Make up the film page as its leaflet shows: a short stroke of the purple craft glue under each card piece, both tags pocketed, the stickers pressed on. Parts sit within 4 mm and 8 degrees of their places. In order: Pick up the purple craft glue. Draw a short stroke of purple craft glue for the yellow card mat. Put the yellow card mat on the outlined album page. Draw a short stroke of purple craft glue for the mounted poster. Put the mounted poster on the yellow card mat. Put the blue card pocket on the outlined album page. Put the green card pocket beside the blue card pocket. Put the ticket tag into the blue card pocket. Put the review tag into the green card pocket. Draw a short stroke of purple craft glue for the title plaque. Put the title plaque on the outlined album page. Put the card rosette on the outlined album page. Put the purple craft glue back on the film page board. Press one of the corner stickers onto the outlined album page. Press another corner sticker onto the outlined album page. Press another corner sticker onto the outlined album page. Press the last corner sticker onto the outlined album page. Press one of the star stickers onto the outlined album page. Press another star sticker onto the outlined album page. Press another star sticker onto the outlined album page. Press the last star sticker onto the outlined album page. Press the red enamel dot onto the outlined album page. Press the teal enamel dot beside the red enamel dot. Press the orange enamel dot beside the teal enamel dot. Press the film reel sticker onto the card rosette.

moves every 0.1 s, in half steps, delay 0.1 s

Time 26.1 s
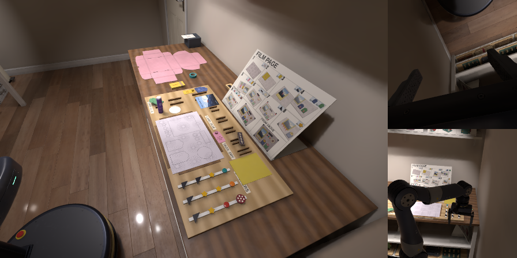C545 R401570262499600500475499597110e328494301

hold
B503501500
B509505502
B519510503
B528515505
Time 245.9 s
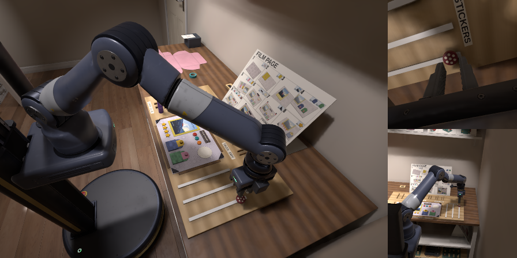C545 R545633314499600500594501535024e473537338

R494530495
R493536492
R494532493
R496526498
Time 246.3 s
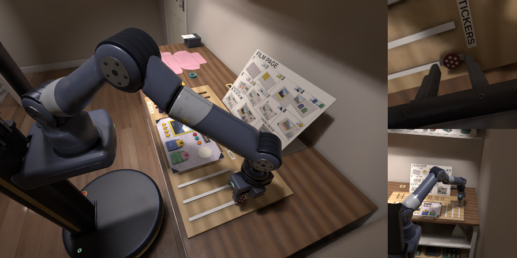C545 R544640312499600500594501535042e474540337

R497520501
R497510501
hold
hold
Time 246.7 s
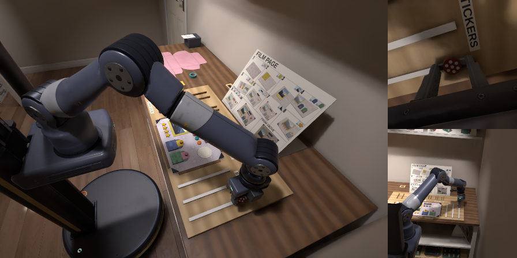C545 R544643312499600500594501535042e475542336

hold
R498498499500500500483
hold
hold
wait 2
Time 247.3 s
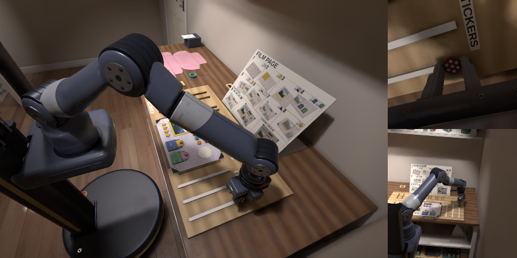C545 R544643312499600500594501535028e475542336

hold
R497498501500500500497
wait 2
R499470502
R493446510
R473448545
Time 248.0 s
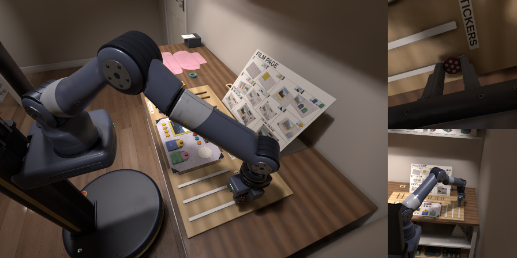C545 R543636314499600500594501535028e473538337

R450466583
R440482604
R435494611
R432498616
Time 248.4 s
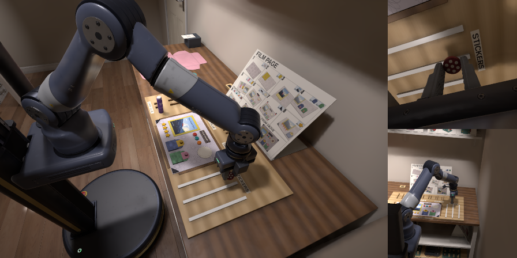C545 R530633337499600500594501535028e465524348

R434500613
R437506607
R444514595
R464528558
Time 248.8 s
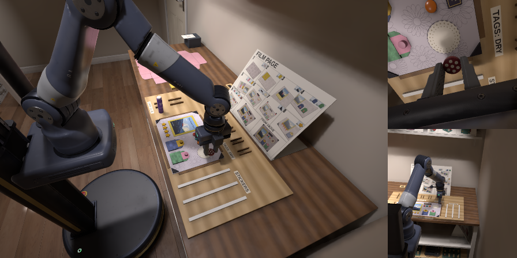C545 R519635358499600500594501535028e459516360

R486538520
R496530503
hold
hold
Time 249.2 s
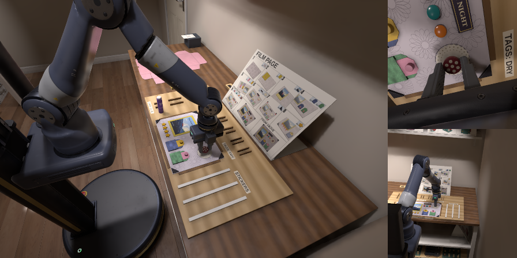C545 R517640360499600500594501535028e461519362

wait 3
R499498497
hold
R501500498
hold
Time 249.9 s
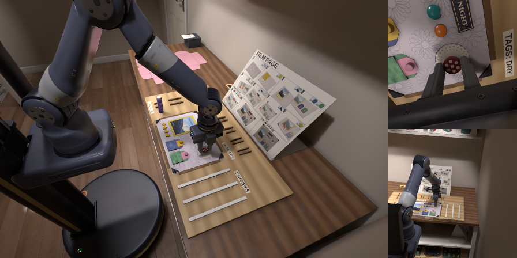C545 R517640360499600500594501535028e461519361

hold
R498508499
R498516499
R498518499
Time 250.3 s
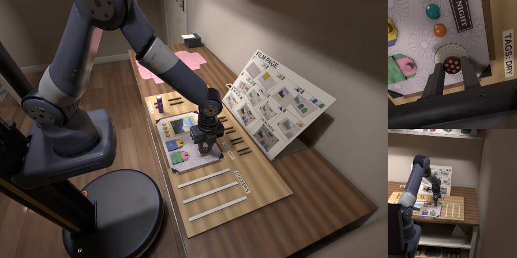C545 R517642360499600500594501535028e463520361

R498512499
R498506499
R498504499
hold
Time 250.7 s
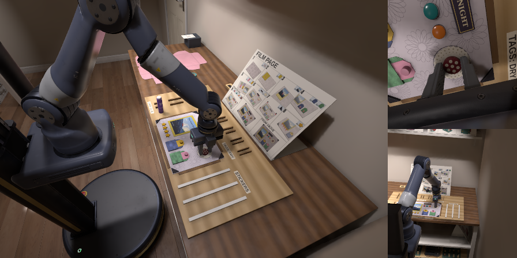C545 R517644360499600500594501535028e463520361

hold
R498504499500500500522
hold
hold
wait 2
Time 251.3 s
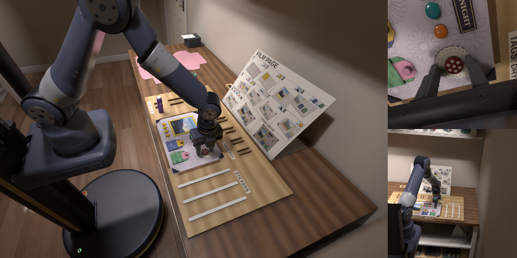C545 R517644360499600500594501535050e463520361

hold
R500500500
R500498500
R499482502500498500500
R496456503500496500500
R484432506500478500500
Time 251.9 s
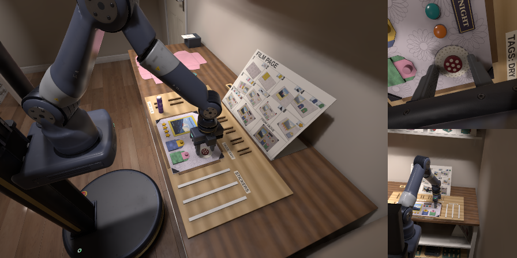C545 R517640360499600500593501536050e461518361

R466414511500452500500
R452406517500430500500
R443404522500416500500
R439408522500412500500
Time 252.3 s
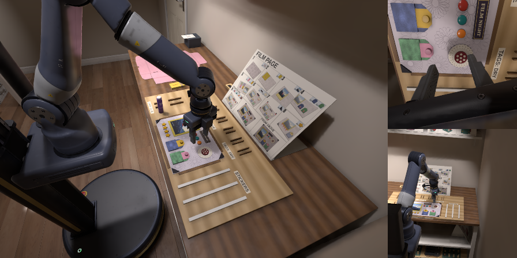C545 R508620364500600500566500576050e444506363

R439410522500412500500
R441410523501412503500
R442410521501412503500
R441408523500410500500
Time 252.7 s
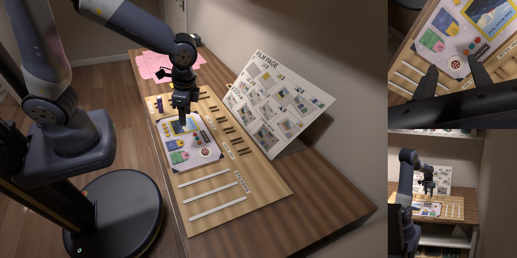C545 R495601369499600500505500600050e424497364

R441408523500412500500
R447418519499420502500
R458436514499438502500
R473460510499460502500
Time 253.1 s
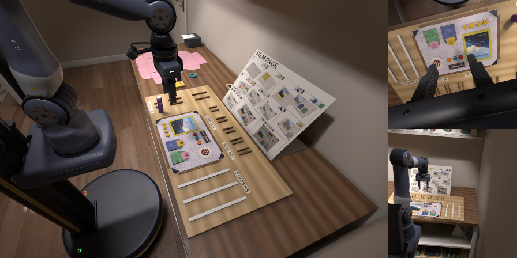C545 R484583373500600500449500586050e406494363

R489484504
R497496501502496501500
hold
R501500498
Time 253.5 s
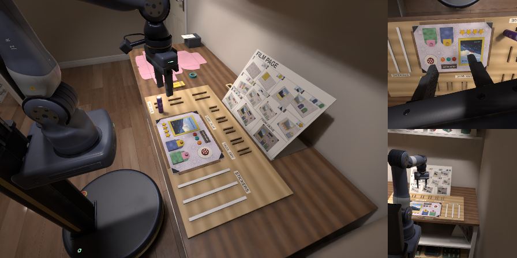C545 R482581374500600500443499582050e404494362

hold
hold
hold
R500500500
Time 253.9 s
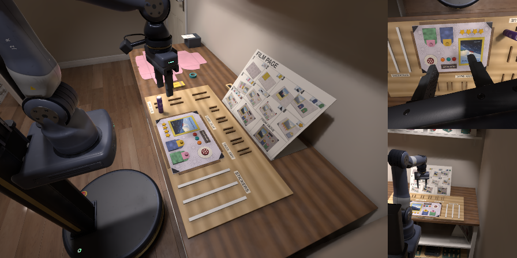C545 R482581374499600500443499582050e404494362

hold
hold
hold
hold
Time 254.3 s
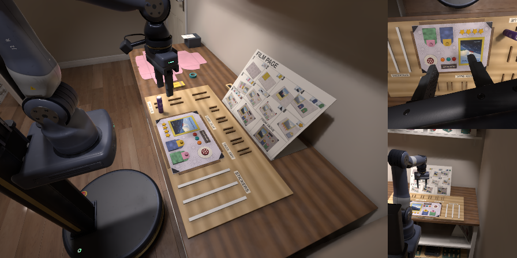C545 R482581374499600500443499582050e404494362

hold
hold
hold
hold
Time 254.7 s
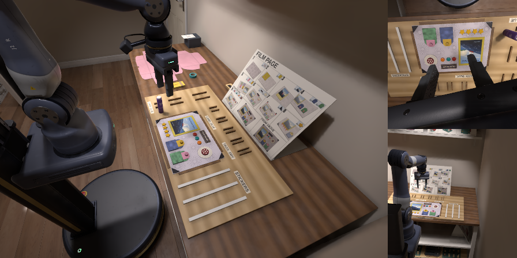C545 R482581374499600500443499582050e404494362

done
